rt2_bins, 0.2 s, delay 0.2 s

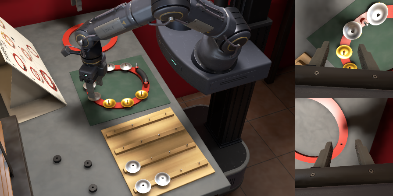R 430 -402 911, 0 0 -100, 21 -98 0, 44. L 493 99 880, 0 0 -100, -64 -77 0, 56. Camera 681 1041 1766, -27 -66 -70, -93 37 0

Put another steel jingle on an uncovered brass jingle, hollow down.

0 128 128 128 128 128 128 152 125 164 128 128 128 150 124
